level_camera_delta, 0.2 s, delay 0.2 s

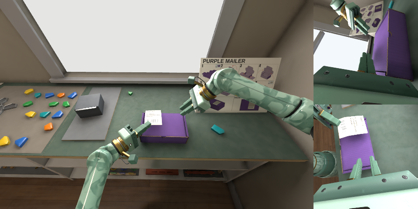R 122 415 361, -58 82 1, 3 0 100, 24. L -39 427 289, 72 1 69, 0 100 -1, 0. Base. Head 0 46. Camera 1337, 0 72 69, 100 0 0

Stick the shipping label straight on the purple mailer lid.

R500500500 L565502498500505500499 B500500500
